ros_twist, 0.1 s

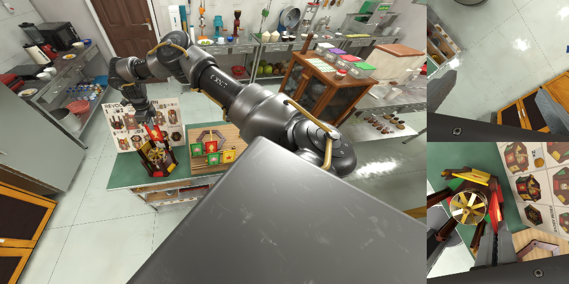R 664 -243 238, 0 0 -100, 67 -74 0, 3. L 483 410 498, 0 0 -100, 0 100 0, 110. Base. Head -49 51. Camera 99 -57 746, 41 -48 -78, -76 -65 0

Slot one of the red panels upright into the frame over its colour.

right_twist: {linear: {x: 0.001, y: -0.001, z: -0.129}, angular: {x: 0.00, y: 0.00, z: 0.00}}
right_gripper: {position: 0.000}
left_twist: {linear: {x: 0.000, y: 0.000, z: 0.000}, angular: {x: 0.00, y: 0.00, z: 0.00}}
left_gripper: {position: 0.110}
cmd_vel: {linear: {x: 0.000, y: 0.000}, angular: {z: 0.00}}
head: {pan: 0.00, tilt: 0.00}
